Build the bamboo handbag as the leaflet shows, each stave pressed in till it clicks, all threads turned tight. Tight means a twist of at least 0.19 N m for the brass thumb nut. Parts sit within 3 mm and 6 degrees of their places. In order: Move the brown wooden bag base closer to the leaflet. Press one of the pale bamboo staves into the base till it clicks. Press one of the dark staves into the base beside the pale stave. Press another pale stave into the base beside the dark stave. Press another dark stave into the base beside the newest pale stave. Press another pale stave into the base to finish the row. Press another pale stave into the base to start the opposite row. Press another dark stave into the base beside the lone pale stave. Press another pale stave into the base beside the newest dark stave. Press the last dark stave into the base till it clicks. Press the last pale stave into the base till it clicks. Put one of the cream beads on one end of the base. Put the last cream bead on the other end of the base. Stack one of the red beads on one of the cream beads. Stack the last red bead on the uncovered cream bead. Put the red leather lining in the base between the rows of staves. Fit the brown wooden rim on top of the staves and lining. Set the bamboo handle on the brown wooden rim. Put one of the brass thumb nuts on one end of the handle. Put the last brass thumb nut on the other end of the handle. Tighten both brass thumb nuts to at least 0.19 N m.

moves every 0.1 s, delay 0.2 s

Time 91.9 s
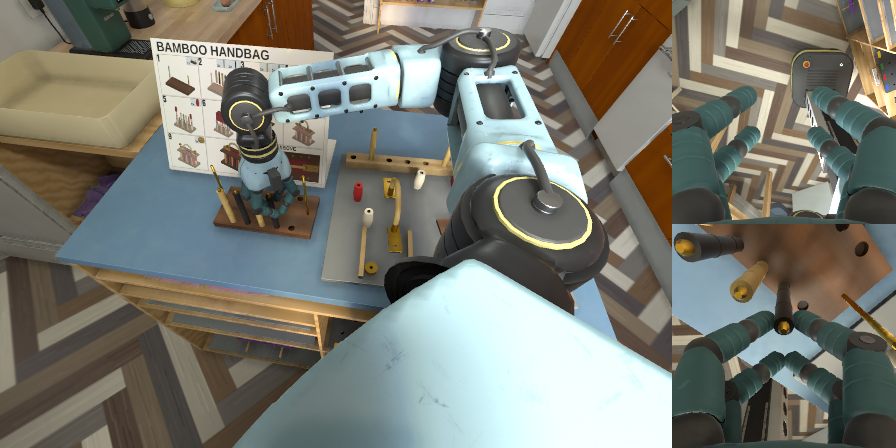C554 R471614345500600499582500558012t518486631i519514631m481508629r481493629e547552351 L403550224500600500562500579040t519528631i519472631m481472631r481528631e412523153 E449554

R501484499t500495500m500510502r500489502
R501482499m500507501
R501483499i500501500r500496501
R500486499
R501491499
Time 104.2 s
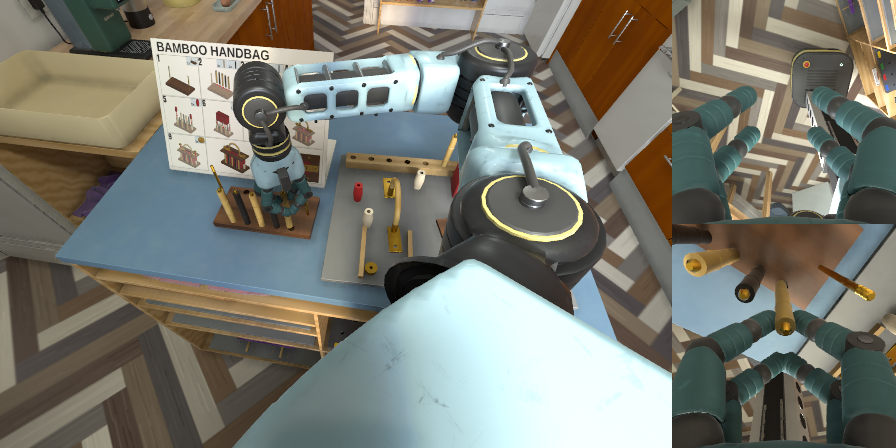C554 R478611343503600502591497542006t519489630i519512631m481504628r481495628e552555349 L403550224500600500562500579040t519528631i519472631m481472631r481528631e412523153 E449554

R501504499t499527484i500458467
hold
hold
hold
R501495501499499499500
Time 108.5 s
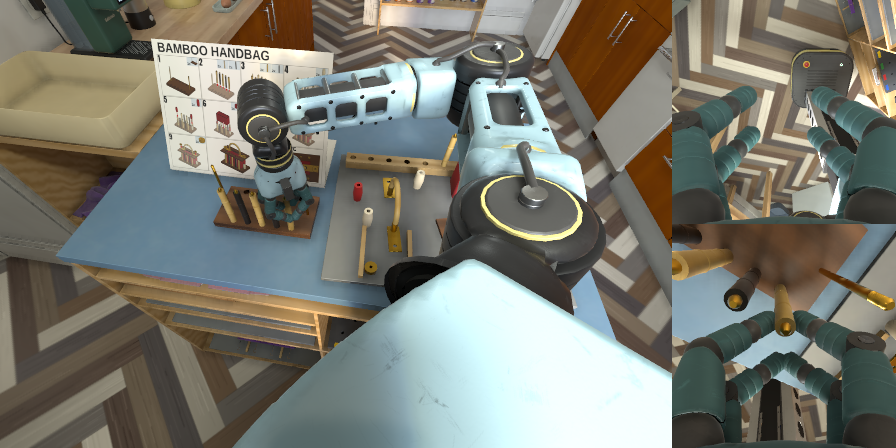C554 R478616344504600504590495542008t519488630i519512631m481505628r481494628e552556350 L403550224500600500562500579040t519528631i519472631m481472631r481528631e412523154 E449554

R510456503500517502500t500484500i500515500m500518502r500483502
R526459513500529502500i500511500m500516502r500484502
R544469525500538502500t500494501m500511502
R560485535499542502500t500500501m500506501r500494501
R568497540499542502500i500501500
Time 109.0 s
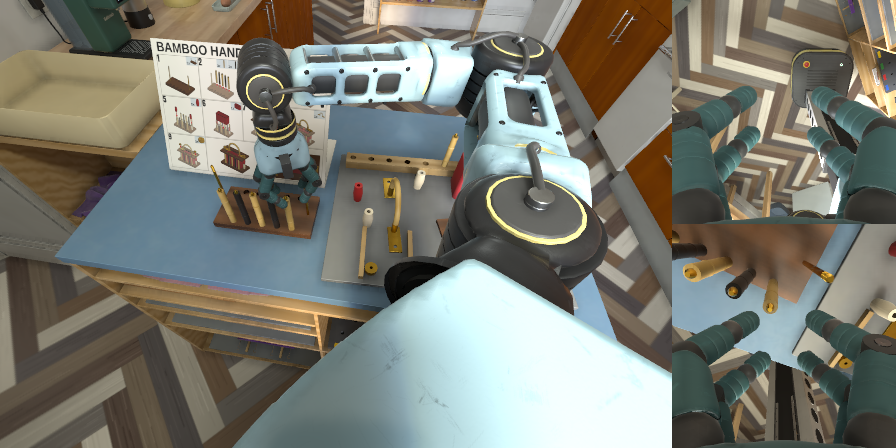C554 R480604344503600503595497531033t518474630i519524631m481519630r481481630e557552348 L403550224500600500562500579040t519528631i519472631m481472631r481528631e412523153 E449554

R572505541499541502500m500502500
R573508541499541501500
R572508540499541500500r500499500e538497466
R571508540500540500500e529500470
R571508541500540500500e523502474
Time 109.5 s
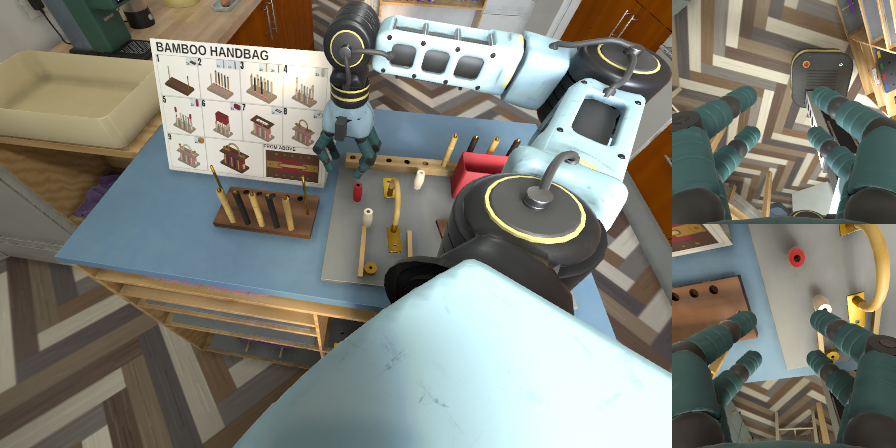C554 R506600360499600500596501471039t518472631i519528631m481527631r481473631e581550335 L403550224500600500562500579040t519528631i519472631m481472631r481528631e412523153 E449554

R572508541500540499500
R573508541500540499500
R572508540500540499500
R569507538501538499500
R562507535501535499500e500501500
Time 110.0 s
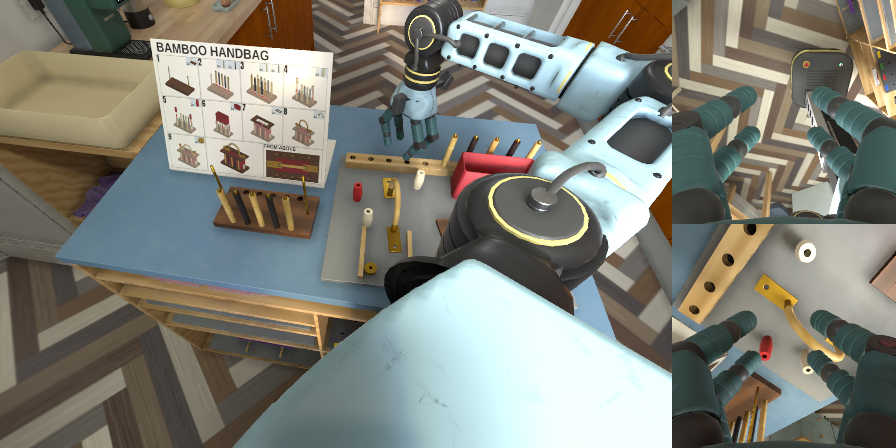C554 R536604379498600499561500421039t518472631i519528631m481528631r481472631e591549324 L403550224500600500562500579040t519528631i519472631m481472631r481528631e412523153 E449554

R548505527501527499500e498503503
R533503518501519499500
R518501509501510499500
R508500503
hold
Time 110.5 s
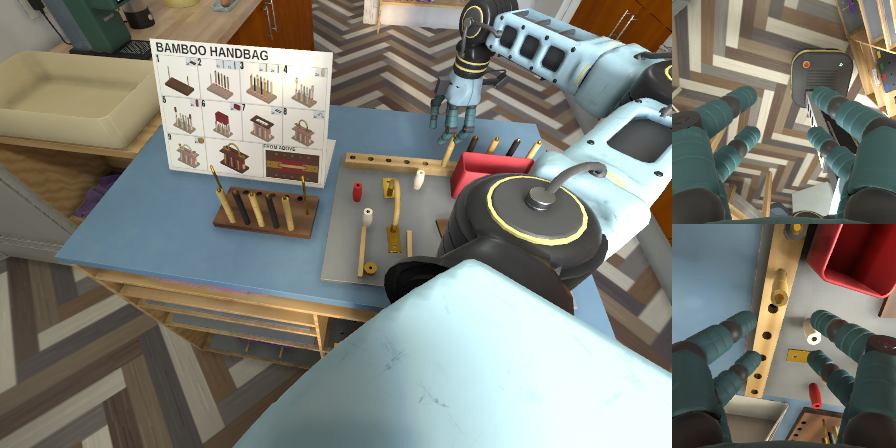C554 R563607395498600499513499401039t518472631i519528631m481528631r481472631e590550324 L402550224500600500562500579040t519528631i519472631m481472631r481528631e412523153 E449554

hold
hold
R500512498501500499500t500506500i500494500m500495500r500506500
R499523497501501498500t500512500i500488500m500488500r500512500
R499522497t500512500i500488500
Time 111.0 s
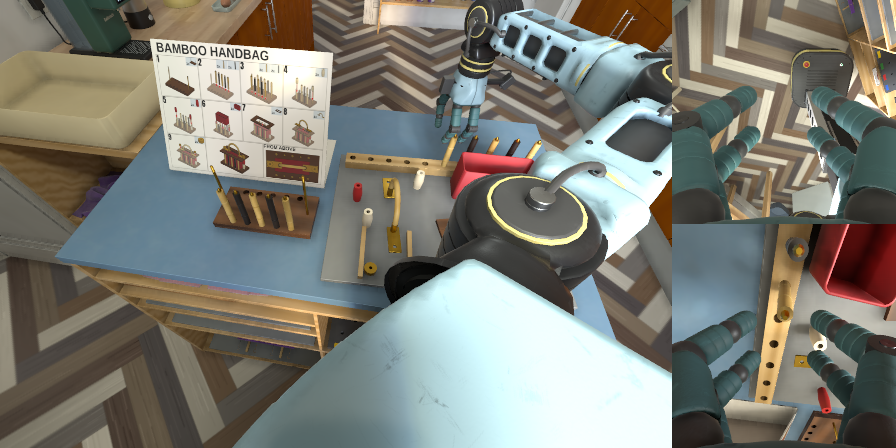C554 R565607396498600500509500400039t518472631i519528631m481528631r481472631e591550324 L403550224500600500562500579040t519528631i519472631m481472631r481528631e412523153 E449554

Rt500512500i500488500m500488500r500512500
Rt500503499i500496499m500497499r500504499
Rt500506498i500492497m500492497r500509497
Ri500492497m500493497
hold
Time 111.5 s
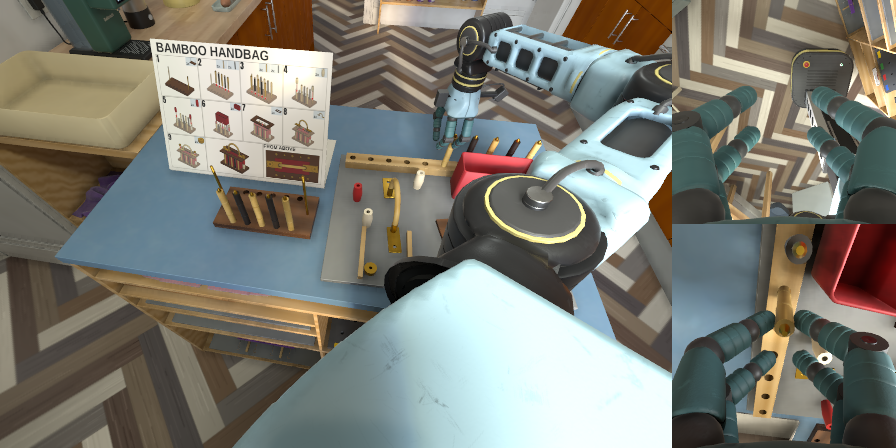C554 R565614396500600500508500400012t518487631i519514631m481514631r481486631e590550324 L403550224500600500562500579040t519528631i519472631m481472631r481528631e412523153 E449554

hold
Rt500505498
Rm500499500
hold
hold
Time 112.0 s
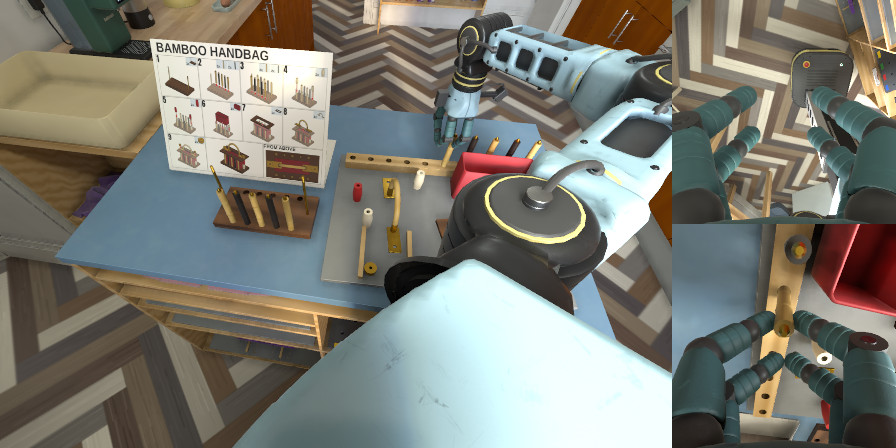C554 R565614396500600500508500400010t518487631i519513630m481508628r481492628e590550324 L403550224500600500562500579040t519528631i519472631m481472631r481528631e412523153 E449554

hold
hold
R500499498
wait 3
R500490498t500511495i500482492m500490495r500511495
R500480498t500521489i500469481m500476485r500524485
R499470498t500527484i500460471m500468476r500532476
R494467498499501500500i500461470
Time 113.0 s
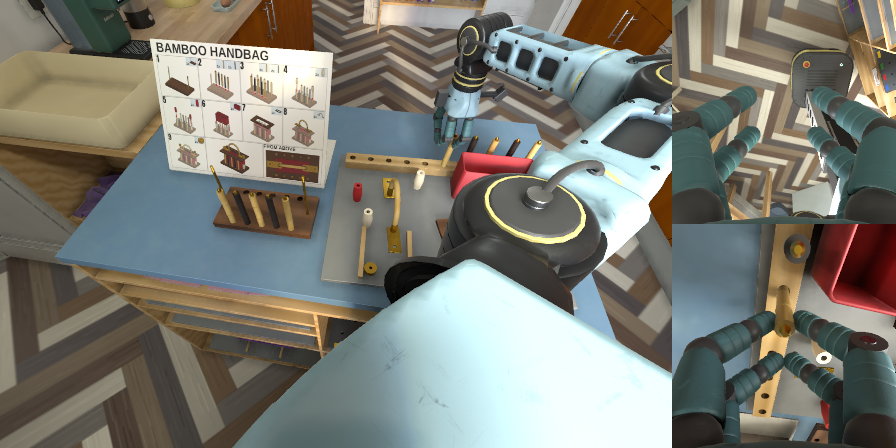C554 R565613396500600500508500400009t518488630i519513630m481507628r481493628e591549324 L403550224500600500562500579040t519528631i519472631m481472631r481528631e412523153 E449554

R471475495499508500500t500527484i500460470r500531476
R446486492499515500500e489503515
R425496489500521500500e483505521
R416500488500524500500
R413502487500525500500
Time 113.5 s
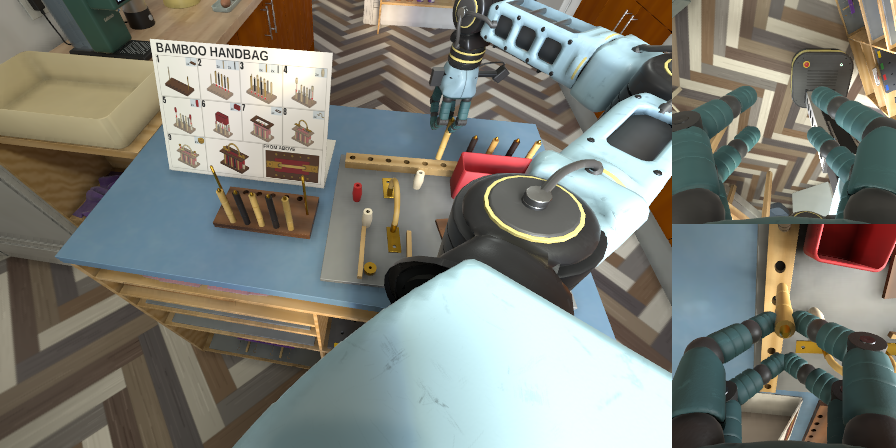C554 R559603395500600500503500400007t518489630i519512630m481505627r481495627e589549326 L402550224500600500562500579040t519528631i519472631m481472631r481528631e412523153 E449554

R413502487500525501500
R413501487500525501500
R413501487500525501500
R412502487500525501500
R412502488500525501500
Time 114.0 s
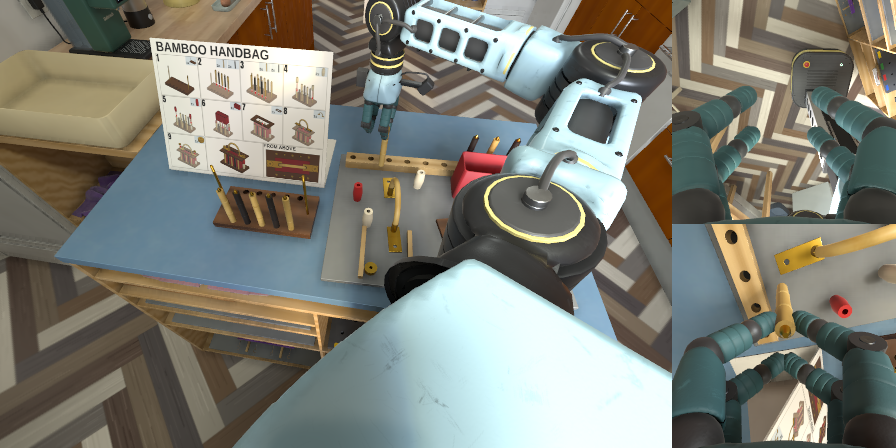C554 R519603389501600500464501407007t518489630i519512630m481505627r481495627e576550338 L403550224500600500562500579040t519528631i519472631m481472631r481528631e412523153 E449554

R413502488500525501500e435503525
R413502488500525501500
R413501487501525501500
R414501487501525501500
R417501487501524501500
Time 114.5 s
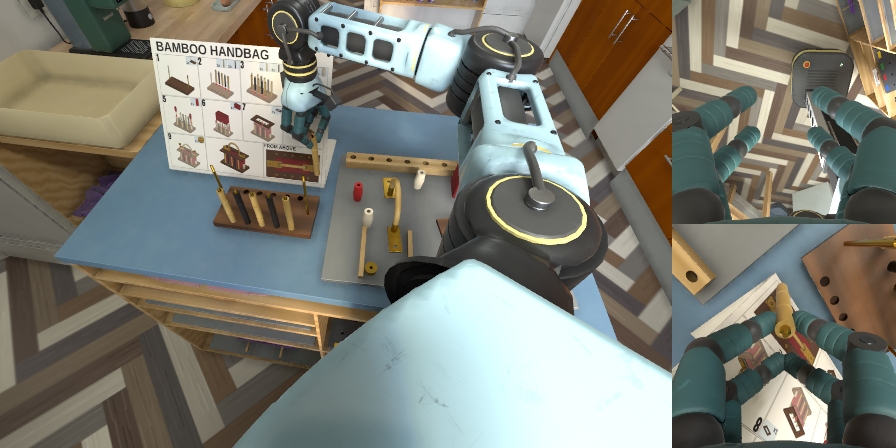C555 R481604383501600499432500427007t518489630i519512630m481505627r481495627e549553350 L403550224500600500562500579040t519528631i519472631m481472631r481528631e412523153 E449554

R424503489501522501500
R444509492501516501500
R467514495501510501500
R487512498
hold
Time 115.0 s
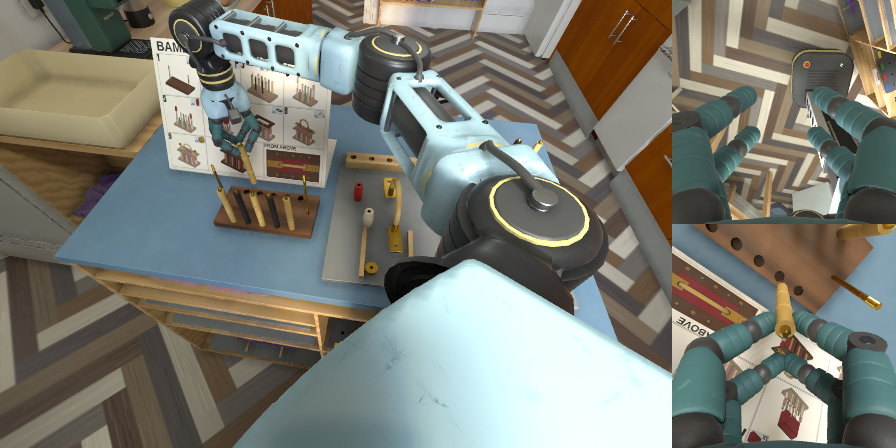C554 R447605378501600499411501454007t518489630i519512630m481505627r481495627e517554348 L403550224500600500562500579040t519528631i519472631m481472631r481528631e413523153 E449554

hold
R501500500501500501500
hold
hold
R502502500500500502500
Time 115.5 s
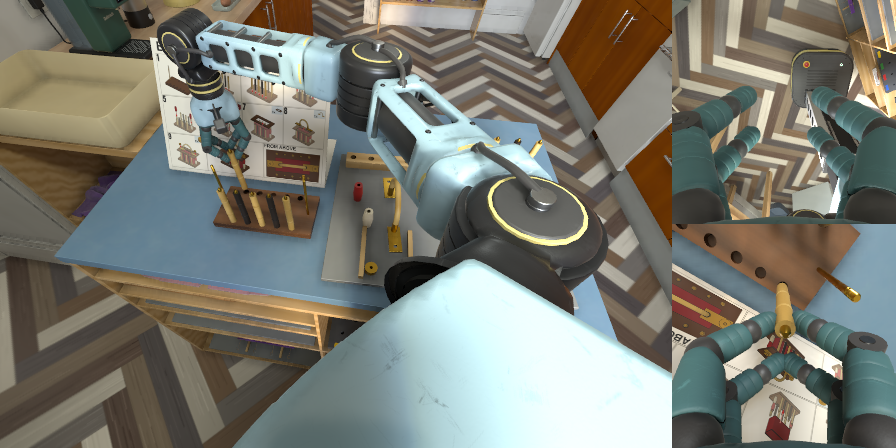C554 R443608378501600500409500458007t518489630i519512630m481505627r481495627e513555347 L403550224500600500562500579040t519528631i519472631m481472631r481528631e412523153 E449554

R504505501499500503500
R504507502499500503500
R503507501
hold
hold
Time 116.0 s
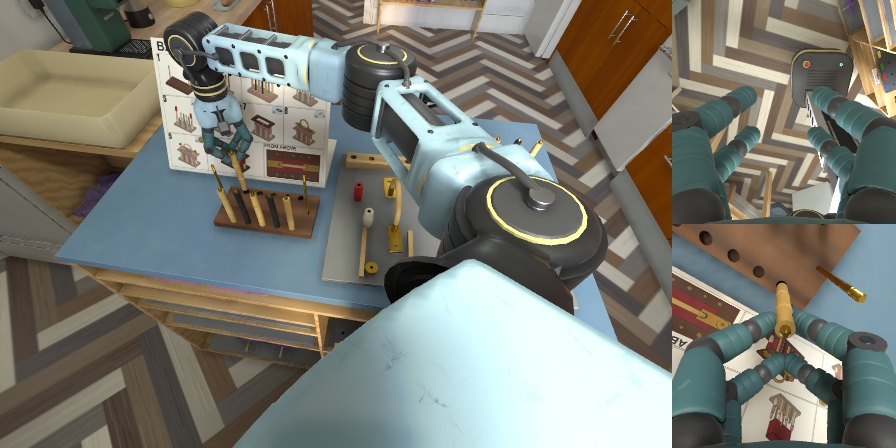C554 R444610378498600499409498458007t518489630i519512630m481505627r481495627e515556348 L403550224500600500562500579040t519528631i519472631m481472631r481528631e413523153 E449554

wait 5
R502500500
hold
hold
hold
R501500499
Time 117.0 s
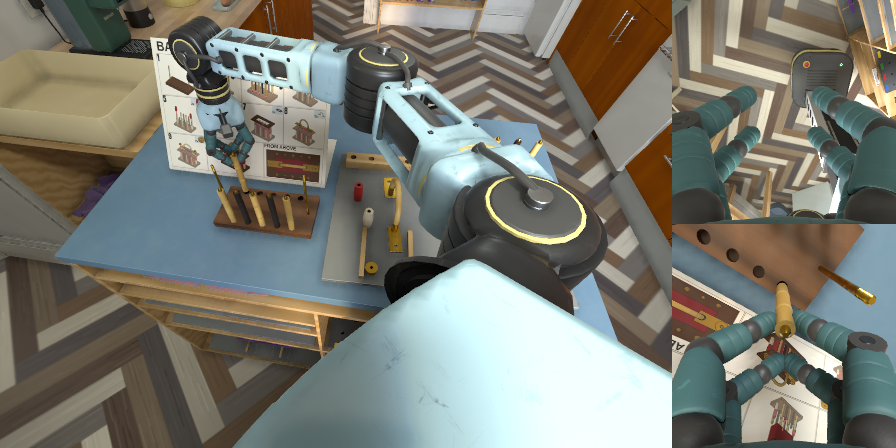C554 R444611378497600499409497458007t518489630i519512630m481505627r481495627e516556348 L403550224500600500562500579040t519528631i519472631m481472631r481528631e413523153 E449554

R501501499t500526485i500460469
R501504499
R501507499
hold
hold
hold
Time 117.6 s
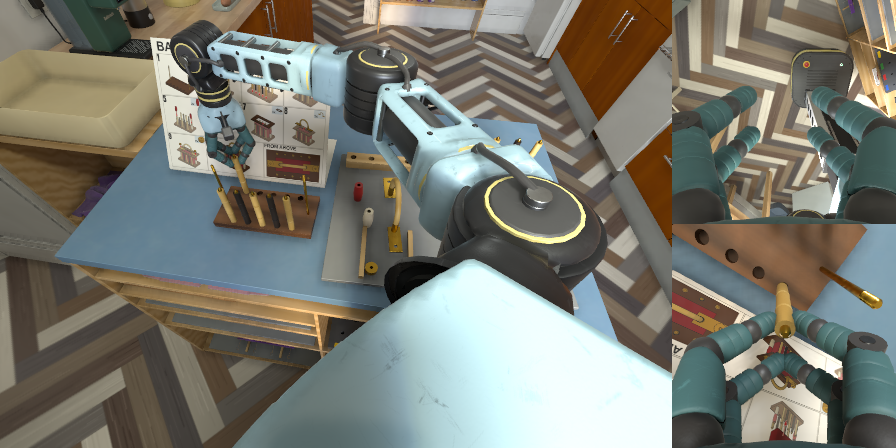C554 R444613378497600499409497458007t518489630i519512630m481505627r481495627e516557348 L403550224500600500562500579040t519528631i519472631m481472631r481528631e413523153 E449554

hold
R501502499
R501507499
R501509499
R501508499
R501507499
R501508500
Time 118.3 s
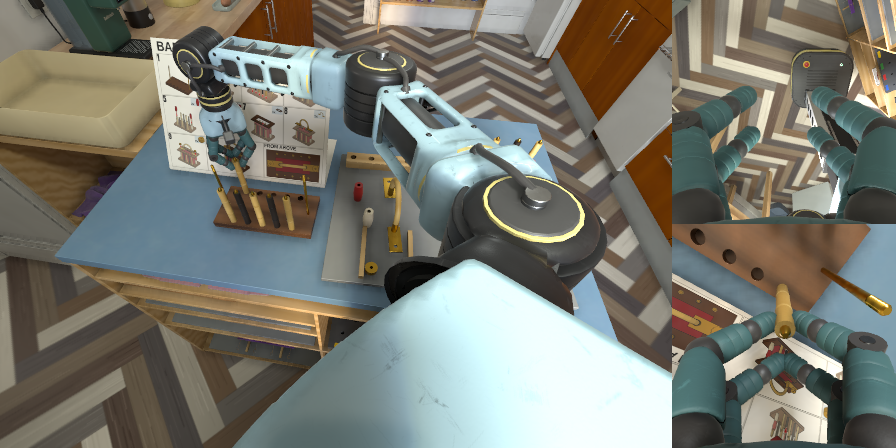C554 R444615378497600499409497458007t518489630i519512630m481505627r481495627e516558348 L403550224500600500562500579040t519528631i519472631m481472631r481528631e413523153 E449554

hold
R501508501
R501508500
hold
Rt501527484i500461471
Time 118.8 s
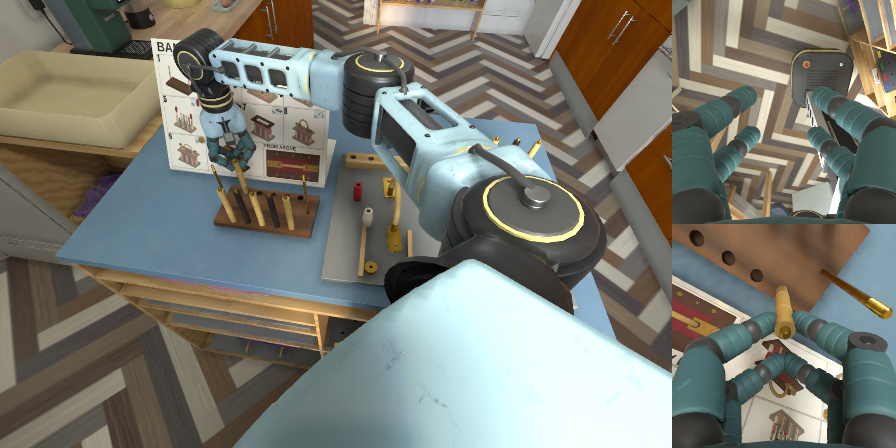C554 R443616379497600499409497458006t518489629i519512630m481505627r481495627e515558348 L403550224500600500562500579040t519528631i519472631m481472631r481528631e412523154 E449554

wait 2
R501505500t500514493i500478488m500483490r500517490
R501501500t499500500i500499500m500501500r500501500
R501493500t500498500i500502500m500502500r500498500
R503482500t500496500i500504500m500504500r500496500
R510468500t500489500i500510500m500511501r500487501
R522461501t500485501i500515500m500517502r500483502
R544469504500500499500t500489502i500511501m500516503r500484503
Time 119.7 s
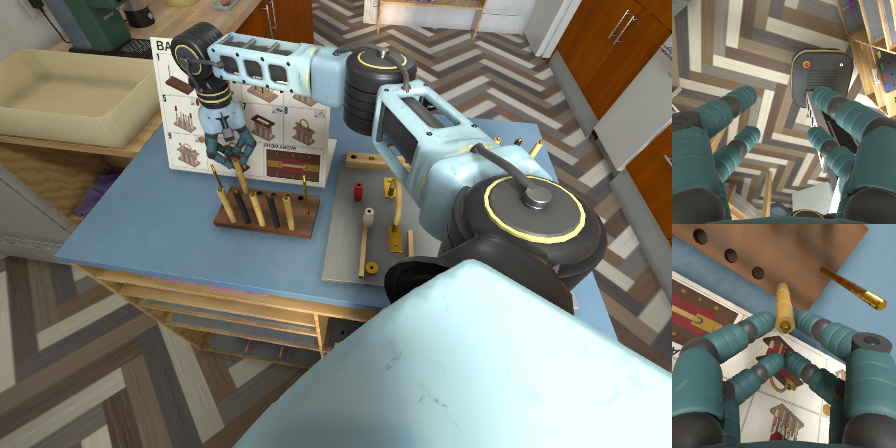C555 R444612378498600499409497458014t518485629i519516630m481509628r481492628e516557347 L403550224500600500562500579040t519528631i519472631m481472631r481528631e413523153 E449554

R565484508500500498500t500495501m500511502r500489502
R579495511500500498500m500506501
R585500512500500498500
R586500511500500498500t500499500r500498500
R585500510m500501500
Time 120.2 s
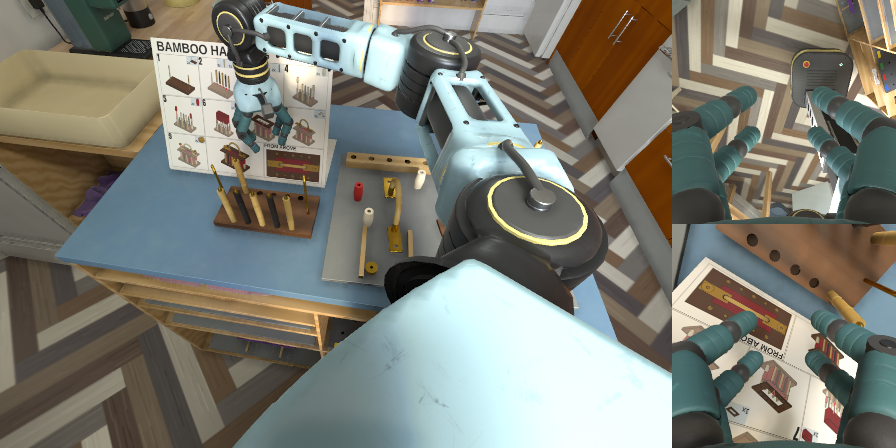C554 R463603381498600500409499458039t518473631i519528631m481526631r481474631e535554351 L403550224500600500562500579040t519528631i519472631m481472631r481528631e413523153 E449554

R585499510
R585499510
R585500511
R585500511
R585500511
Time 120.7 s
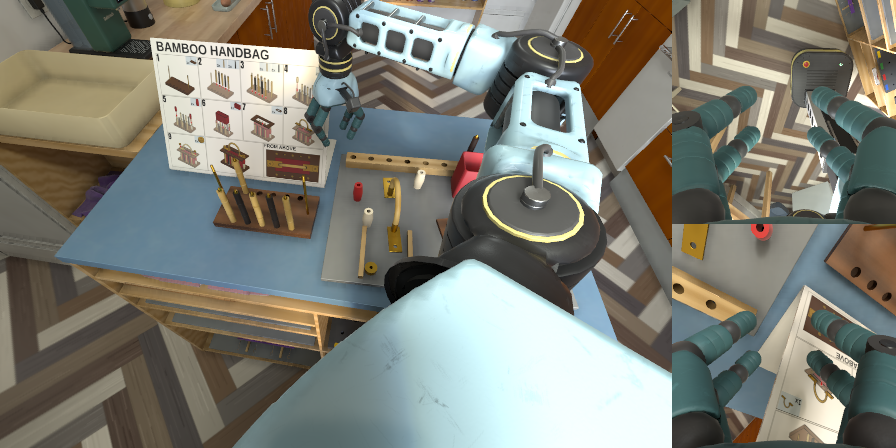C554 R503603388499600501409500458040t518472631i519528631m481527631r481472631e564552345 L403550224500600500562500579040t519528631i519472631m481472631r481528631e412523153 E449554

R585500510
R584499510e532495471
R584499510e526498474
R584499510
R584500510
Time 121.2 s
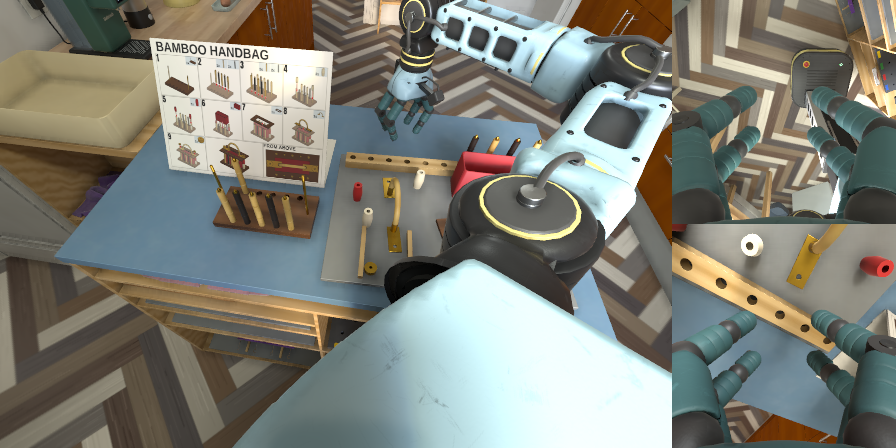C554 R536603393499600500409499458040t518472631i519528631m481527631r481472631e583549332 L403550224500600500562500579040t519528631i519472631m481472631r481528631e412523153 E449554

R580501510
R573502509
R552507506
R531512503
R513510501
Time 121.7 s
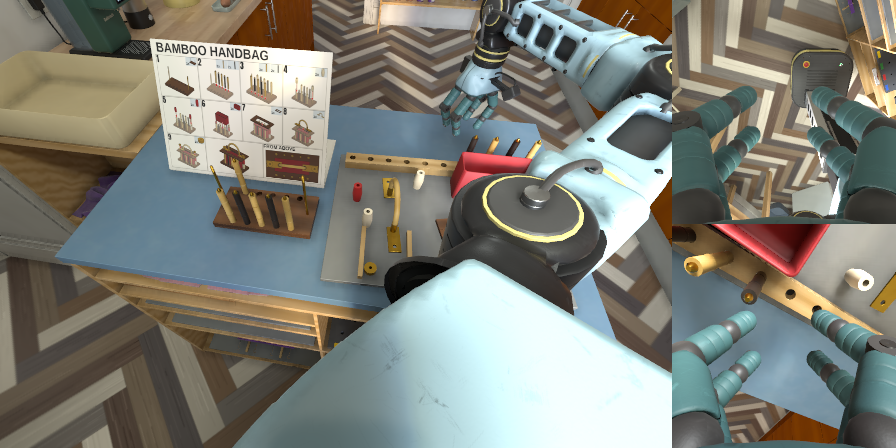C554 R571604399499600500409499458040t518472631i519528631m481527631r481472631e590548324 L402550224500600500562500579040t519528631i519472631m481472631r481528631e412523153 E449554

R505505499
hold
hold
hold
hold
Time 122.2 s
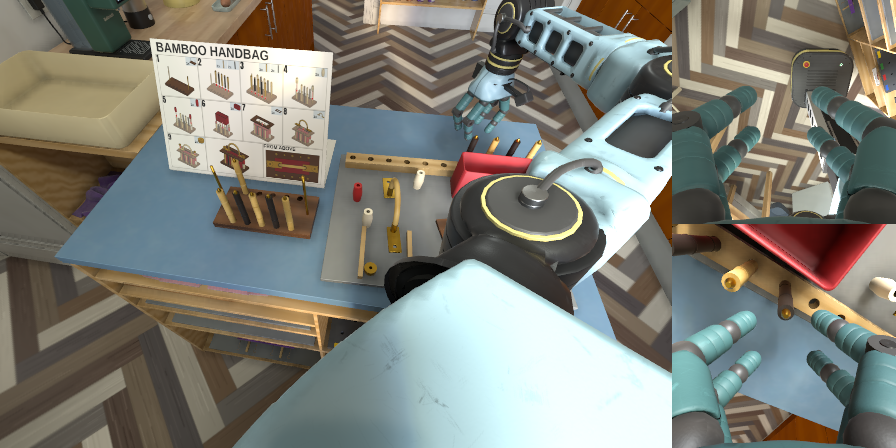C554 R579607400500600500409500458040t518472631i519528631m481527631r481472631e590548324 L403550224500600500562500579040t519528631i519472631m481472631r481528631e412523153 E449554

hold
R499499498
hold
R499499498
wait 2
R500512499t500512500i500488500m500489500r500511500
R500522498
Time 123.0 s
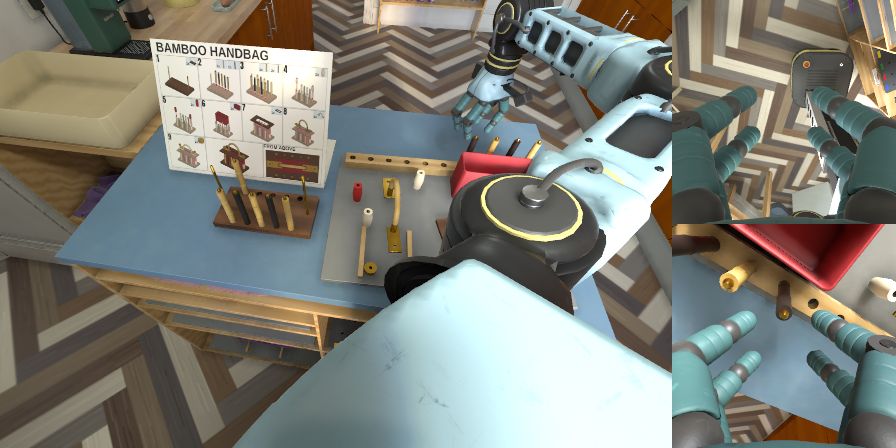C554 R579607400500600500409500458040t518472631i519528631m481527631r481472631e591548324 L402550224500600500562500579040t519528631i519472631m481472631r481528631e412523153 E449554

R500522498t500512500i500487500m500489500r500512500e500505500
Rt500505500i500494500m500490500r500510500
Rt500505500i500494500m500496500r500505500
Rt500504500i500495500m500496500r500504500
Rt500503499i500495498m500497499r500503499
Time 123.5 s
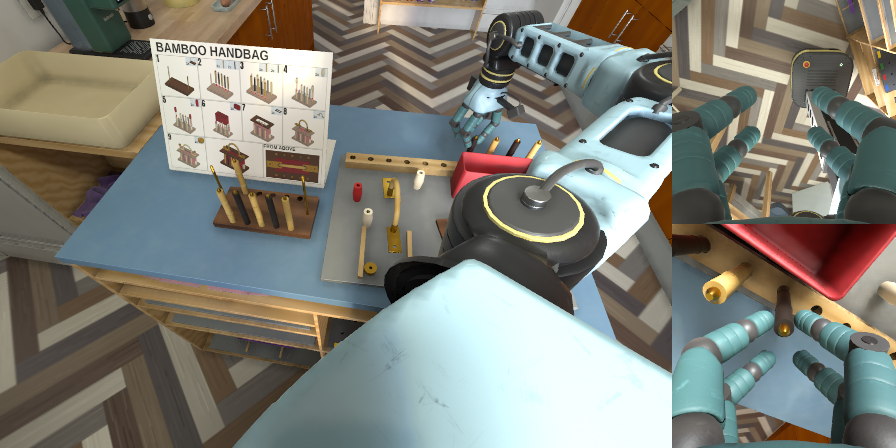C555 R579614399500600500409500458013t518485631i519515631m481514631r481486631e590549324 L402550224500600500562500579040t519528631i519472631m481472631r481528631e412523153 E449554

Rt500505497i500491496m500493497r500507497
hold
Rt500506498i500491497m500495498r500506498
hold
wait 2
R500490499t500508497i500486494m500493497r500506497
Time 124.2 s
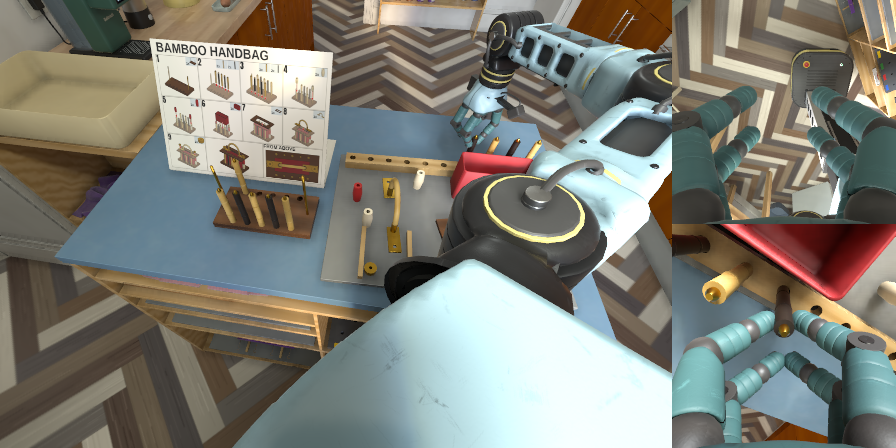C554 R579614399500600500409500458009t518487631i519513631m481507629r481494629e590549324 L402550224500600500562500579040t519528631i519472631m481472631r481528631e412523153 E449554

R500481499t500517492i500473486m500481490r500519489
R500472499t500526485i500461473m500469478r500531477
R496470497t500529482i500459468m500467474r500533473
R477476495i500459468
R455485491
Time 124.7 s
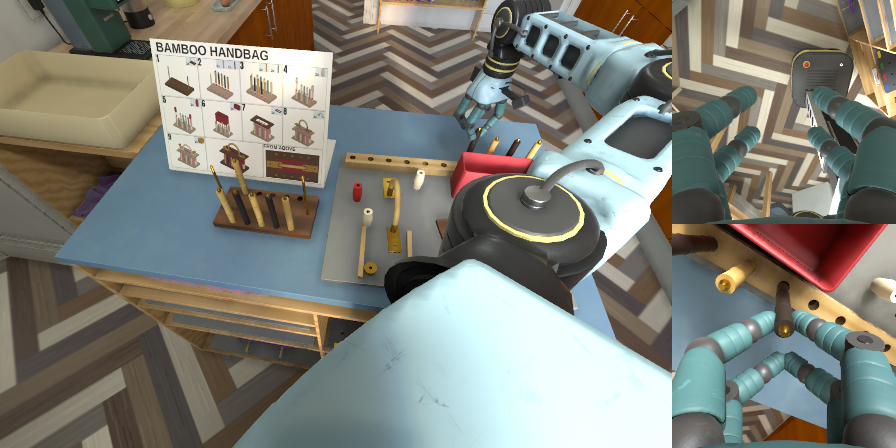C554 R579608400500600500409500458007t518489630i519512631m481505628r481495628e591549324 L402550224500600500562500579040t519528631i519472631m481472631r481528631e412523153 E449554

R435495489
R424500487e491503512
R419503486e486506518
R418503486
R418504485
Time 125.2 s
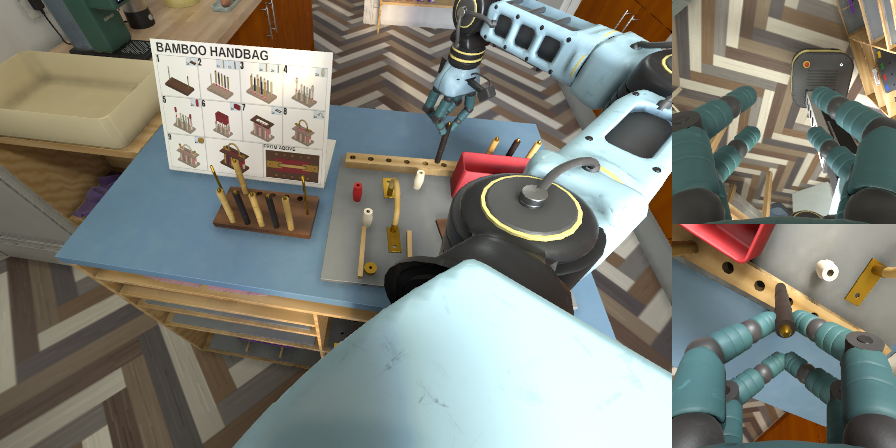C554 R560603396501600501409501458007t518489630i519512631m481505628r481496628e589548326 L402550224500600500562500579040t519528631i519472631m481472631r481528631e412523153 E449554

R418504486
R418504485
R418504486
R418504485
R418504485
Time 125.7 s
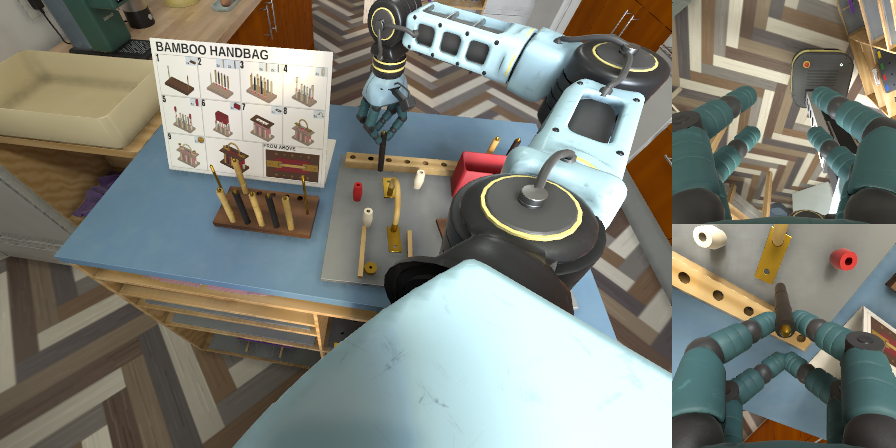C554 R521605389501600500409501458007t518489630i519512631m481505628r481496628e579550336 L403550224500600500562500579040t519528631i519472631m481472631r481528631e412523153 E449554

R418503485e444506527
R419503486e439505523
R419503486e436504518
R419504486e431505513
R423504487
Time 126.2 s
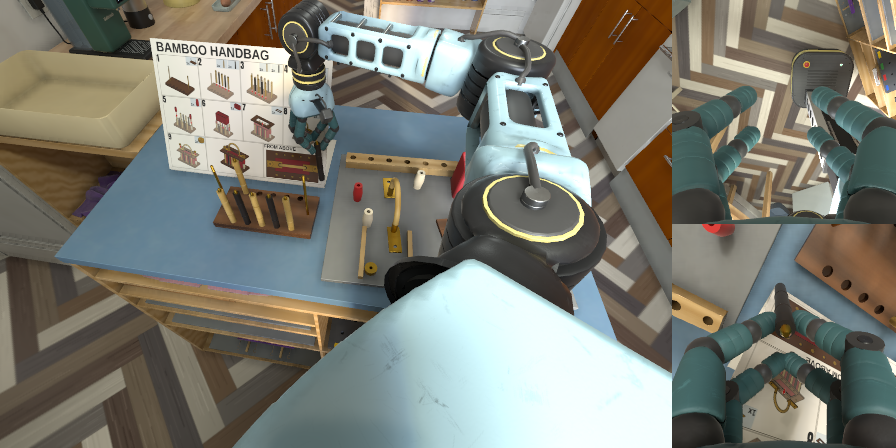C555 R485607383501600500409501458006t518489630i519512631m481505628r481496628e556553348 L403550224500600500562500579040t519528631i519472631m481472631r481528631e412523153 E449554

R429503488t501527484i500458467
R446502490
R463501493
R482500496
R493499498
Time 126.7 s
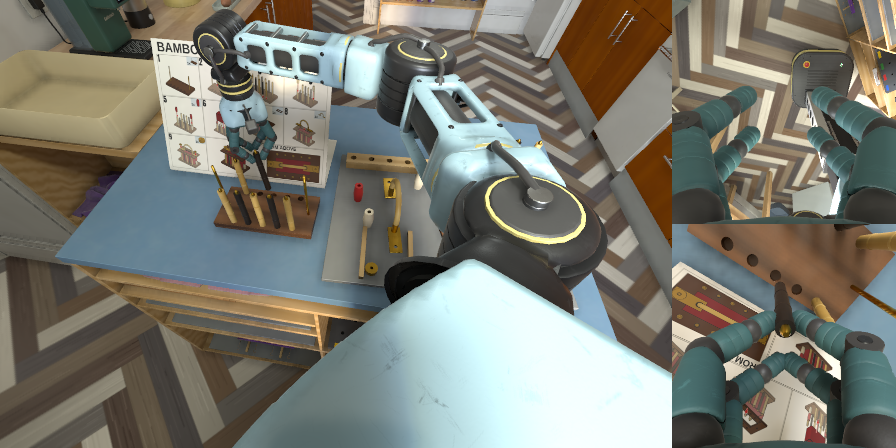C555 R457609378501600499409501458006t519489630i519512631m481505628r481496628e528555351 L403550224500600500562500579040t519528631i519472631m481472631r481528631e413523153 E449554

hold
hold
hold
hold
hold
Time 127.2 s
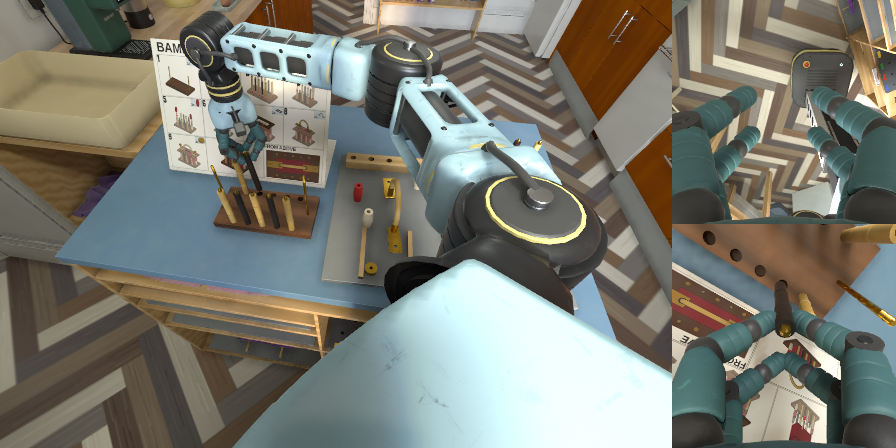C554 R451609377500600500409500458006t519489630i519512631m481505628r481496628e523556350 L403550224500600500562500579040t519528631i519472631m481472631r481528631e412523153 E449554

R502500500
hold
hold
hold
R503504500499500503500
R504508500498500505500
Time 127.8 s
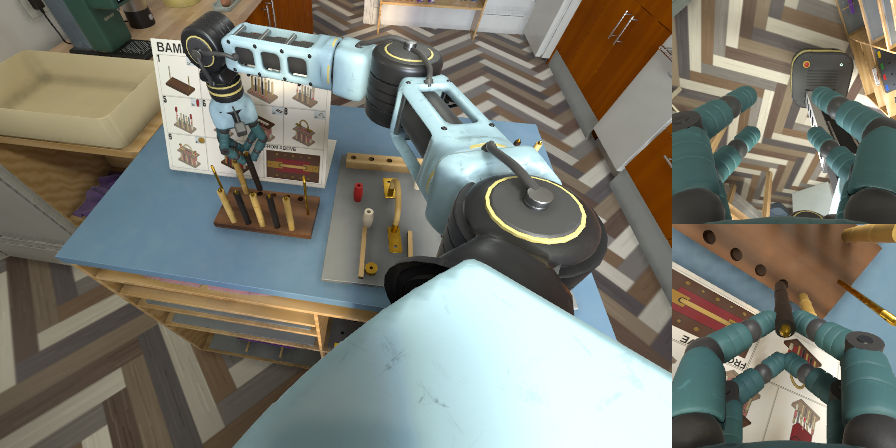C554 R452609377500600500409500458006t519489630i519512631m481505628r481496628e524556350 L403550224500600500562500579040t519528631i519472631m481472631r481528631e412523153 E449554

R504508501
hold
hold
hold
hold
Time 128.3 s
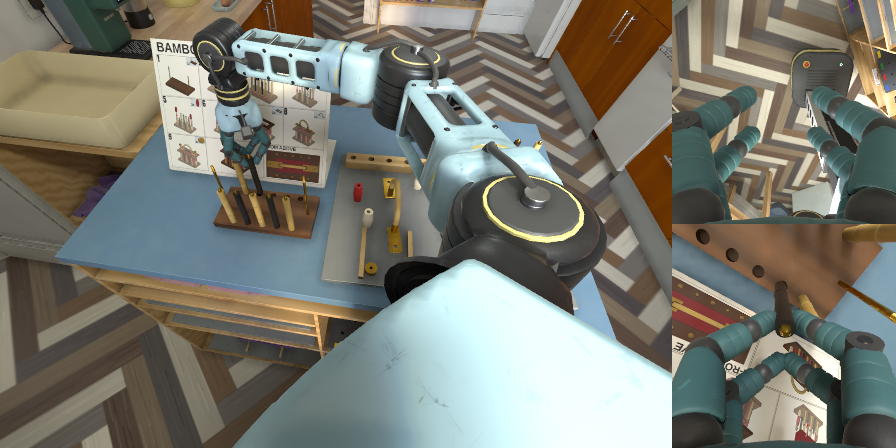C555 R452612377496600498409495458006t519489630i519512631m481505628r481496628e526557350 L403550224500600500562500579040t519528631i519472631m481472631r481528631e412523153 E449554

R501500498500500501500
R501501498
R501505498
R500507499500500501500t499527485i501458466
R500506499
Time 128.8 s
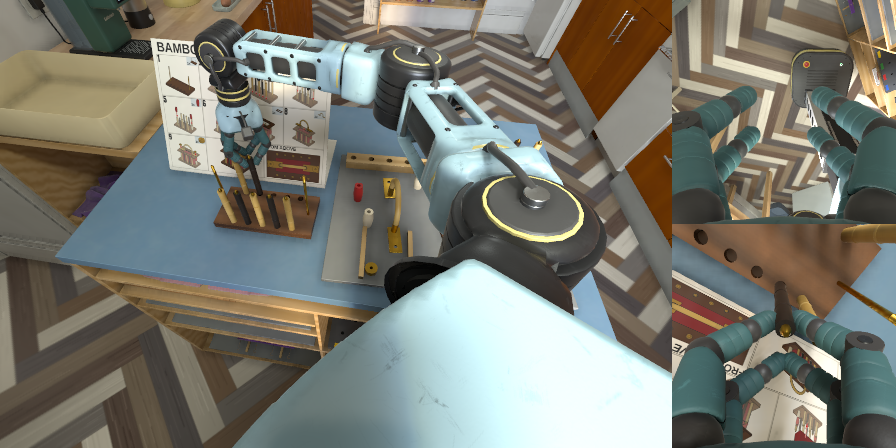C554 R452612377495600498410495458006t519489630i519512631m481505628r481496628e527557350 L403550224500600500562500579040t519528631i519472631m481472631r481528631e412523153 E449554

hold
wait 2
R501500499
R501504499
R501508499
R501509499
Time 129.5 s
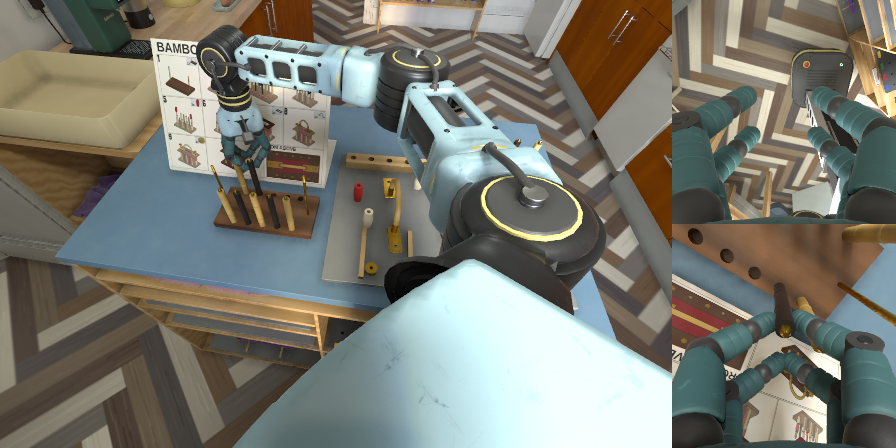C554 R452614377494600498410494458007t518489630i519512631m481505628r481496628e527558350 L403550224500600500562500579040t519528631i519472631m481472631r481528631e412523153 E449554

R501507499
R501508500
hold
R500508501
R500508500
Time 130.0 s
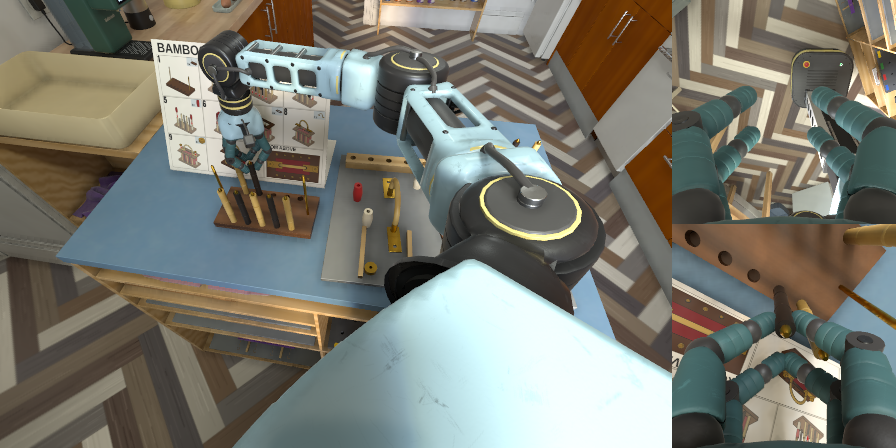C554 R452616377494600498410494458006t518489630i519512631m481505628r481496628e526559351 L403550224500600500562500579040t519528631i519472631m481472631r481528631e412523154 E449554

hold
Rt501528483i500459469
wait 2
R501505500t500515493i500476487m500482489r500518489
R501501500501500500500t499500500i500499500m500501500r500501500
R501493500t500498500i500502500m500502500r500498500
R502482500t500496500i500504500m500504500r500496500
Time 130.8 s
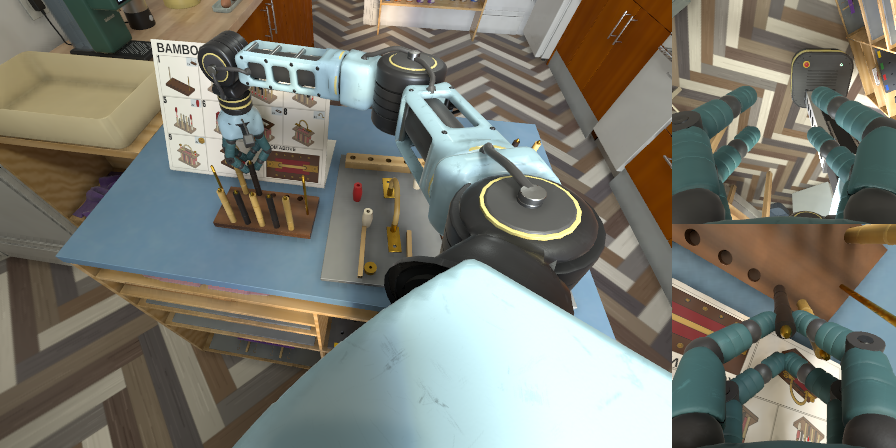C554 R452616378494600498410494458007t518489630i519512631m481505628r481495628e526559351 L403550224500600500562500579040t519528631i519472631m481472631r481528631e412523154 E449554

R510468500501500500500t500490501i500510500m500511501r500487501
R523460501501500499500t500483501i500515500m500517502r500482502
R546469504501500498500t500489501i500511500m500516502r500483502
R567484508501500497500m500511501
R581496510501500496500m500506501r500494501
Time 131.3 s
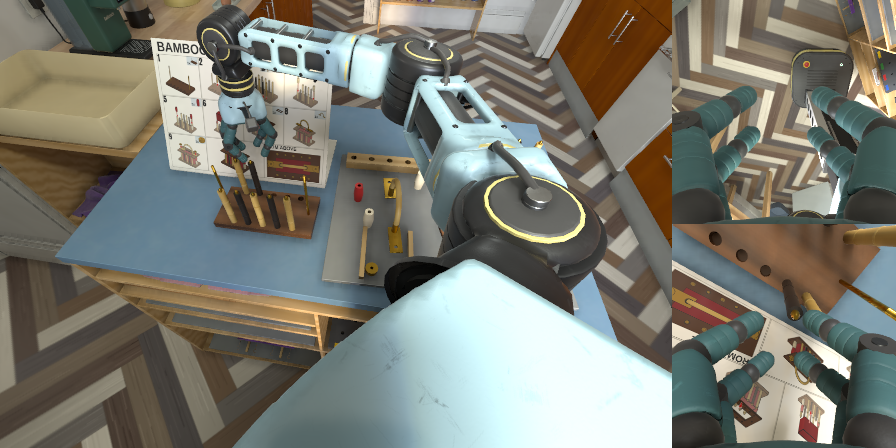C555 R455607377495600499410495457028t518477631i519522631m481516630r481484630e530556351 L403550224500600500562500579040t519528631i519472631m481472631r481528631e413523153 E449554

R586500511501500496500
R587500511
R587500510m500501500r500499500
R586499510m500501500
R586500510
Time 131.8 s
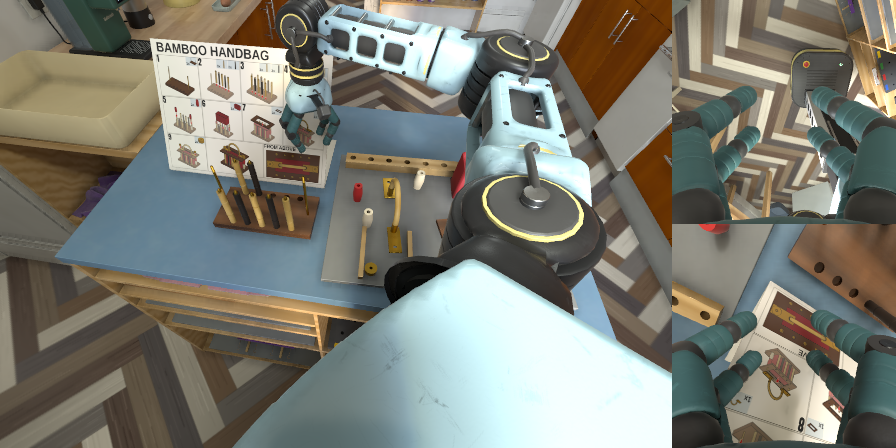C555 R491604383499600502410499457039t518472631i519528631m481527631r481473631e557553348 L403550224500600500562500579040t519528631i519472631m481472631r481528631e412523153 E449554

R587500511
R587500510e542493467
R587499510e536495467
R586499510e530497469
R585500510
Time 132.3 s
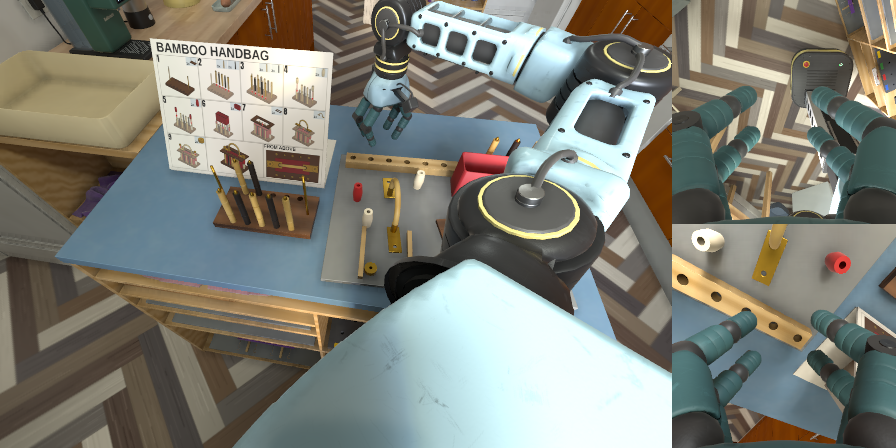C554 R524604388499600501410499457039t518472631i519528631m481528631r481472631e580549335 L403550224500600500562500579040t519528631i519472631m481472631r481528631e412523153 E449554

R585500510
R586500510
R585499510
R582500510e505500493
R575501509e502504497
